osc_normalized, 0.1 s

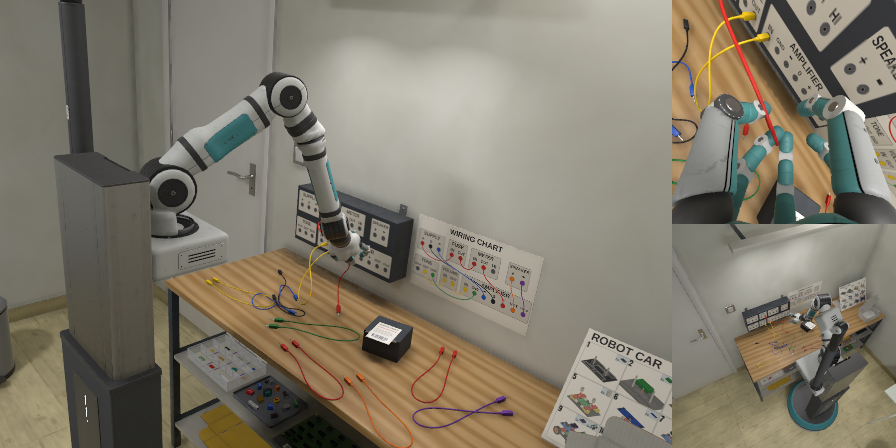R 676 -46 995, 68 34 -64, 24 -94 -24, 40, tips 0 -38 147, 37 -12 147, 22 31 147, -2 7 145, -6 -5 145. Base. Camera -544 -1134 1688, 68 65 -34, 71 -70 9

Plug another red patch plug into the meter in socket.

[-0.042, 0.027, -0.062, -0.008, 0.018, -0.026, 0.52, 0.000, 0.000, 0.000, 0.000, 0.000, 0.000, 0.000, 0.000, 0.000, 0.000, 0.000, 0.000, 0.000, 0.000, 0.000, 0.000, 0.000, 0.000]
